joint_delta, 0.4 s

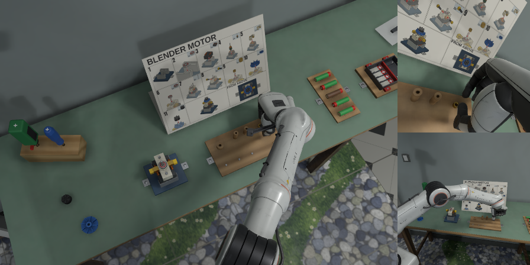R joints 36 59 59 -136 -39 135, 764 -406 841, 0 1 -100, 100 -9 0, 4, tips 24 48 154, 25 85 156, 9 62 105, -14 57 94, -30 55 85. Torso joints 527. Base. Camera 302 -98 1928, 39 -7 -92, -17 -99 0

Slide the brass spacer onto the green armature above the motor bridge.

R499499505502508491500t500500500i500500500m500500500r500500500l500500500 B500500500
